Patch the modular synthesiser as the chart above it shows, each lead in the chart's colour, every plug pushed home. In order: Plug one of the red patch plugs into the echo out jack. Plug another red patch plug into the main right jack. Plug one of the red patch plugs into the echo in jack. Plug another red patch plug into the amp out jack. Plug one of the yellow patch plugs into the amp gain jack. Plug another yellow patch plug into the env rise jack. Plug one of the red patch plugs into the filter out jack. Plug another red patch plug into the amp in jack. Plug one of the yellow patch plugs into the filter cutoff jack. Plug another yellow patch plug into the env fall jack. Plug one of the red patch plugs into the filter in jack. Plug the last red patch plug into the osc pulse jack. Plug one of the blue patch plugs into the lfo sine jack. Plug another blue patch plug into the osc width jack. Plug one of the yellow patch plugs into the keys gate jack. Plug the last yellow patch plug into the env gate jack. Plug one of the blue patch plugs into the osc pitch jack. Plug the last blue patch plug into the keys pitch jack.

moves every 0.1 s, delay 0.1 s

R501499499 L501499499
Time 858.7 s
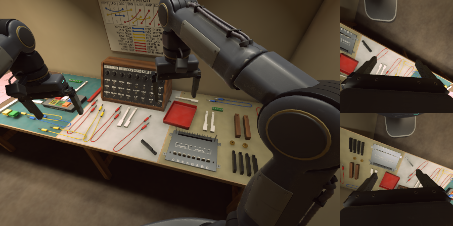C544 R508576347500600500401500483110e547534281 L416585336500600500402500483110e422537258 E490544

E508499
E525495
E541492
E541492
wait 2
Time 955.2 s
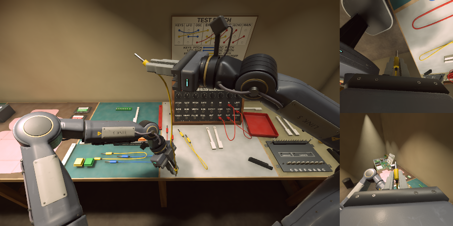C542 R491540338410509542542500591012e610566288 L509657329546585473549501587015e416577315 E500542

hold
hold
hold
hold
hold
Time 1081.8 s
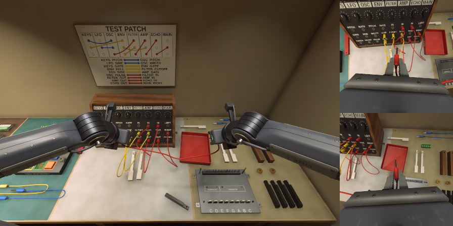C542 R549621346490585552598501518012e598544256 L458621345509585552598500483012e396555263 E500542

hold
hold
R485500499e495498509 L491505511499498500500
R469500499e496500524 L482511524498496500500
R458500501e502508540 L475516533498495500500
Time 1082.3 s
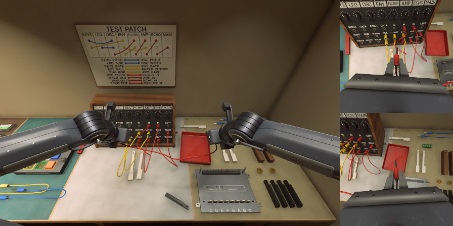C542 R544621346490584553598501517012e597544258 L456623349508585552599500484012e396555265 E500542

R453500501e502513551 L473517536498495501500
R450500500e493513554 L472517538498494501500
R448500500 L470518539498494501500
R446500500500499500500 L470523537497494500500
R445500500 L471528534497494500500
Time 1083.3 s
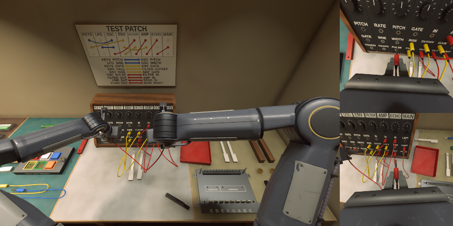C542 R496622347491585552598500518012e576554303 L434652372500589546600500500012e389575286 E500542

L502533501
L502519506
L502506503
R501499498 L501499500
hold
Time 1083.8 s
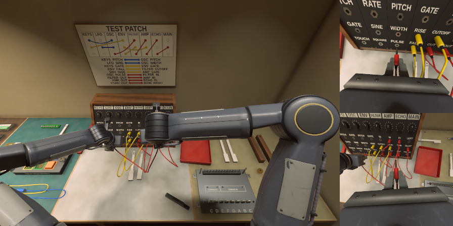C542 R490622347490585552598500518012e571554305 L434666371500589546600500500012e387582290 E500542

hold
hold
R501499500
R502499500 L502498499
hold
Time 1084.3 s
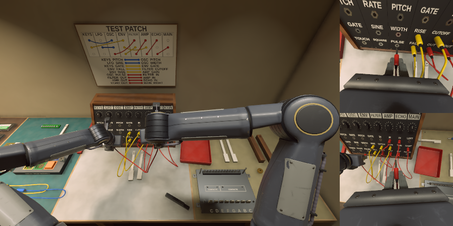C542 R490622347490585552598500518012e571554305 L434666371500589546600500500012e387582290 E500542

R502499499
hold
hold
L500501504
L500504508
L501506510e500512509
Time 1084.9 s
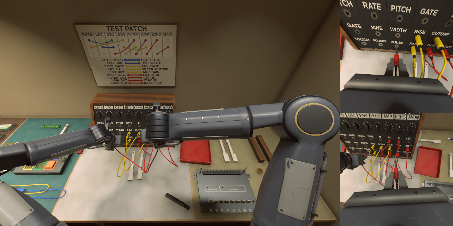C542 R490622347490585552598500518012e571554305 L434667373500589546600500500012e387582291 E500542

L501505509
L501502505
hold
hold
L501503507
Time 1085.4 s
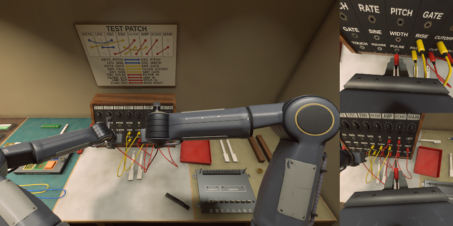C542 R490622347490585552598500518012e571554305 L434669376500589546600500500012e388585294 E500542

L502507514
L501509518
L501509518
L501508515
L501505509
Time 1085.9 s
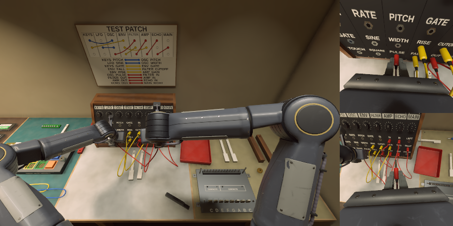C542 R490622348490585552598500518012e571555307 L433671382499590545600501500012e389589299 E500542

L501502505
L501500501
L501500500
hold
hold
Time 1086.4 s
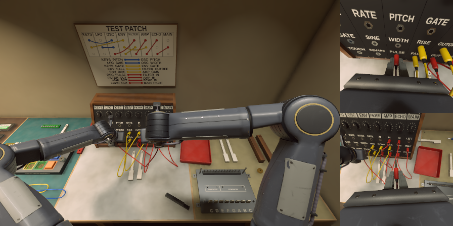C542 R490622347490585552598500518012e571555306 L433671380499589545600500501012e389588297 E500542

L502500501501500499512
hold
hold
hold
hold
hold
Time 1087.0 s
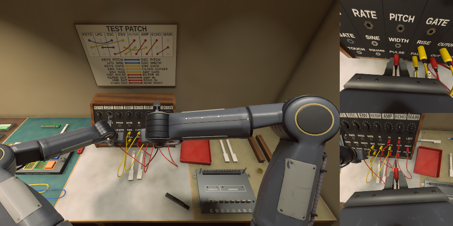C542 R490622347490585552598500518012e571554305 L434671381500589545600500501022e389589297 E500542

R500499500499500500500 L500496498
R493501509497501499500 L499484491
R484502521495503499500 L498471483e496481482
R476503530494504499500 L492463476501502500500e493474470
R473503535493505499500 L484462472501503500500e491471460
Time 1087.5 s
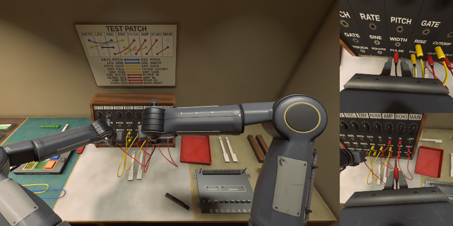C542 R487623352492587549599500516012e567557309 L433665377500589546600500501024e388584293 E500542

R472503537492505499500 L477464469502504500500e491472452
R471503538492505500500 L471467467502505500500e492476446
R470504539492505500500 L468469467502506500500e493481443
R471505537492505500500 L468470468503506500500e495486444
R472513534492505500500 L468470468503506500500e496491443
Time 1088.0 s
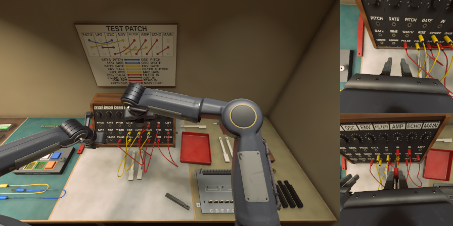C542 R472625371497594535600500507012e546570321 L421648362504587549600500493024e384571268 E500542

R475522526494505500500 L469471468502506500500e497499446
R485534509496503500500 L473474472502505499500
R495539495 L479480479502503499500
R501536497 L489488488501502500500
R501528505 L496495495
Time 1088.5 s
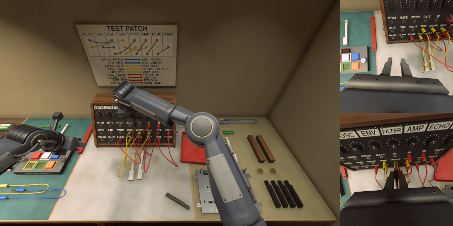C542 R462638381500597526600500501012e529584324 L406634347509585552599500484024e383570242 E500542

R500515507
R501505503
hold
hold
hold
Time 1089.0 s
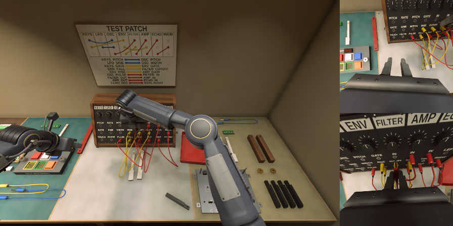C542 R462646382500597526600500501012e528588326 L405633346509585552599500483024e383570240 E500542

hold
hold
R500502503500501500500
R499505508
R500506510
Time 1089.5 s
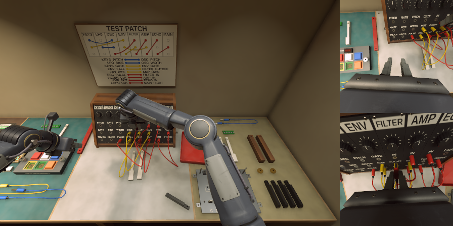C542 R461647384500597525600500500012e528589326 L405633346509585552599500483024e383570240 E500542

R501505509501500500500
hold
R502500501
hold
hold
R501503507
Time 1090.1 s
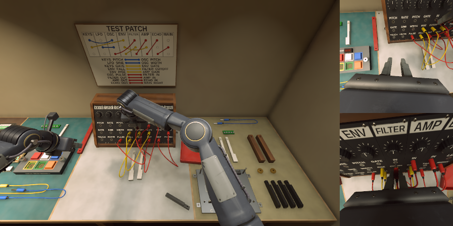C542 R461649387500597526600500500012e525592326 L405633346509585552599500483024e383570240 E500542

R501507514
R502510518
R502510517
R502508514
R502505509
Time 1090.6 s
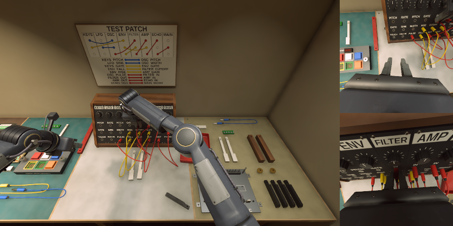C542 R461652392500597524600500500012e519597325 L405633347509585552599500483024e383570241 E500542

R502503505
R502500501
R502500500
hold
hold
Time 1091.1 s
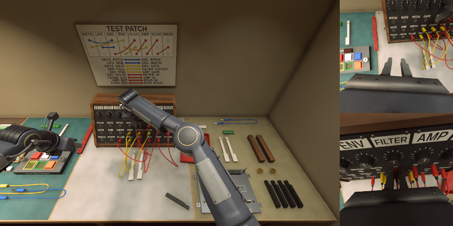C542 R461652391500597525600500500012e520597325 L405633347509585552599500483024e383570241 E500542

R502500501501500500512
hold
hold
hold
hold
hold
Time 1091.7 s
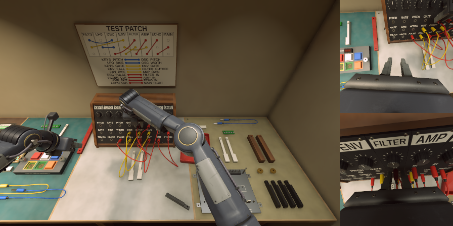C542 R461652392500597525600500500024e520597325 L405633346509585552599500483024e383570240 E500542

R501496497
R502483493
R505469488
R514461480
R524462474498500501500
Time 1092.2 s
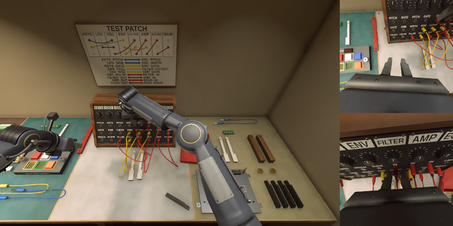C542 R462645390500597526600500500024e523592325 L405633346509585552599500483024e383570240 E500542

R535467470495500503500
R540475468492500504500
R543480468490500505500
R544481467489500505500
R546482468490499505500
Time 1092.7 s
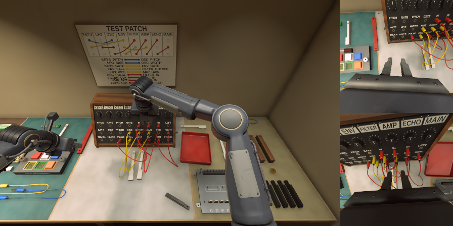C542 R478630375495598517600505500024e549577325 L405633346509585552599500483024e383570240 E500542

R547484469493498505500
R548487472499497503500
R549489474505497500500e554483474
R549491476511497498500e551481467
R546493479515497497500
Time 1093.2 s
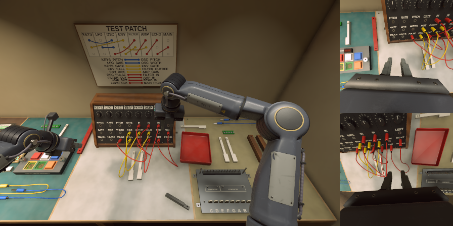C542 R502623360489599512599511503024e578568316 L404633346509585552599500483024e382571240 E500542

R544495481517497497500
R541496483517496496500
R542498484517496496500
R543498485516496497500e527481443
R542499485511497499500e520482442
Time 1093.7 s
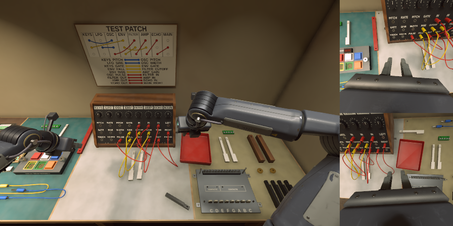C542 R524621351493592539599503512024e597556292 L404633347509585552599500483024e382571240 E500542

R540500486507497500500e512484443
R537500488505498500500e508488448
R535501489503499500500e510497457
R530501491502499500500e512503468
R518500494
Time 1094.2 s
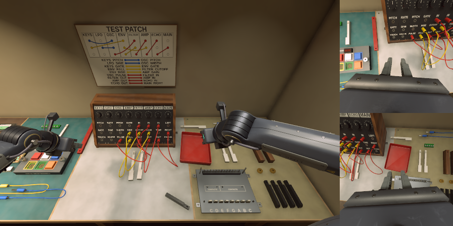C542 R544621345491585552599500517024e605550264 L404633347509585552599500483024e382571241 E500542

hold
hold
hold
hold
B500502500
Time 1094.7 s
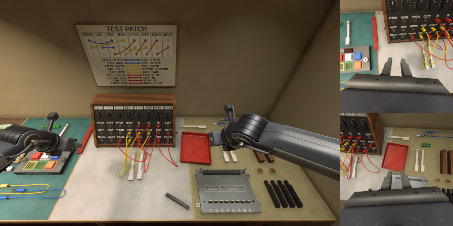C542 R548621344491585552598500517024e607551259 L404633347509585552599500483024e382571241 E500542

B498511500
B495525500
B492539500
B489550501
B488557501
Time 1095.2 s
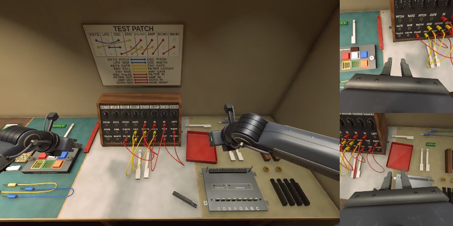C542 R547621344491585552598500517024e605551259 L404633346509585552599500483024e381571240 E500542

B487561501
B488561500
B489556500
R502500499 B490547500
B492535501
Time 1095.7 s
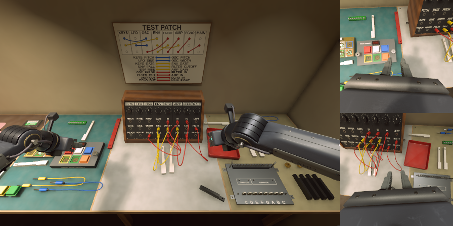C542 R548621344491585552599500517024e610551260 L405634347509585552599500483024e385571241 E500542

B496520501
hold
hold
hold
hold
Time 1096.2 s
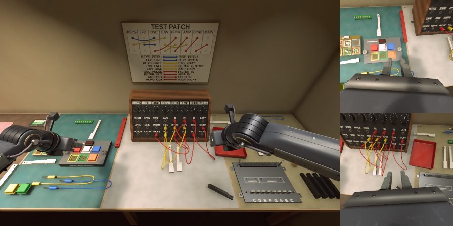C542 R548621344491585552599500517024e607551259 L405633347509585552599500483024e382570241 E500542

hold
hold
hold
L498502496501494500500
L495506492502488500500
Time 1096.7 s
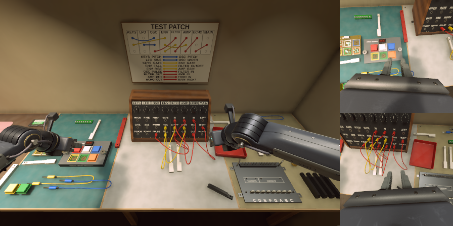C542 R548621344491585552598500517024e607551259 L404633347509585552599500484024e382571241 E500542

L494509490503484500500
L494509490502482500500
L493509490501481500500
L493508491501481499497
L493509490501480499497
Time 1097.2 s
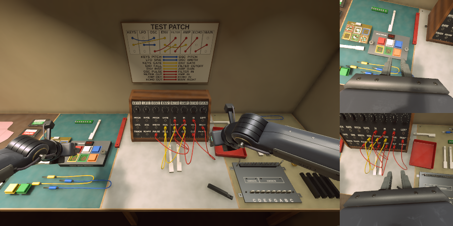C542 R548621344491585552599500517024e607551259 L401638342492583555599500514024e391559239 E500542

L493509490500480500500
L494509490499481500500
L493509490499480500500
L491511489500480501500e504497513
L489514487500481502500e493505511
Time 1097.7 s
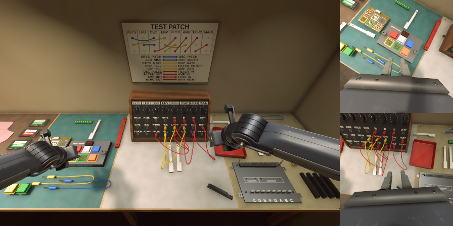C542 R548621344491585552599500517024e607551259 L397643338474583549588500548021e404547247 E500542

L487517484500481503500e484511511
L486519483501481505500e479516512
L488518485503482506500e477521514
L489516487505482507500e476523516
L491512489505482507500e477525519
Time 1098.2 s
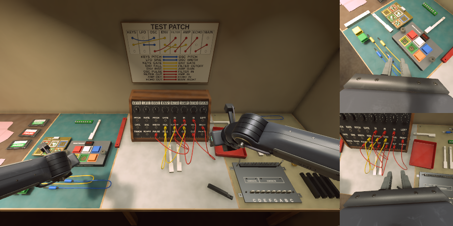C542 R548621344491585552598500517024e607551259 L390653330453579539567504574021e396553253 E500542

L492511491505482506500
L493511491505481506500
L493510492505481506500
L494509493504482505500
L494509493504482505500
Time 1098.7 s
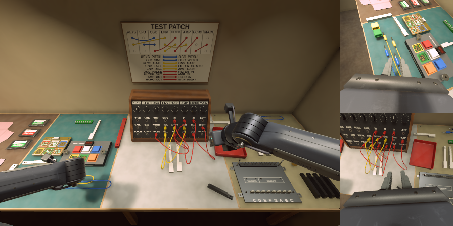C542 R548621344491585552599500517024e607551259 L386659326434570526539502592021e386566264 E500542

L494509492503482506500
L492511492503481506500
L486519492502482505500e490531521
L480527492501483503500e489534516
L478529494500489502500e490528508
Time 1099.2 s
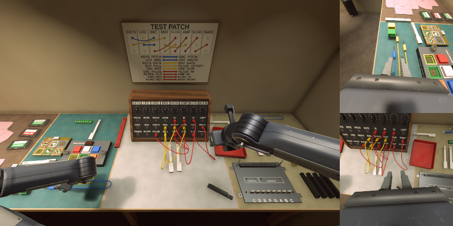C542 R548621344491585552598500517024e607551259 L380667322422562506507500600021e381580277 E500542

L480525497500495501500e493521503
L488516498
L496505499
hold
hold
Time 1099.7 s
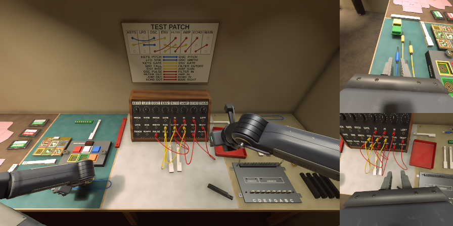C542 R548621344491585552599500517024e607551259 L374676321421562500500500600021e378589279 E500542

L492506501500500500496
L484514503500501500500
L482517502
L485514500
L492507499500500500500
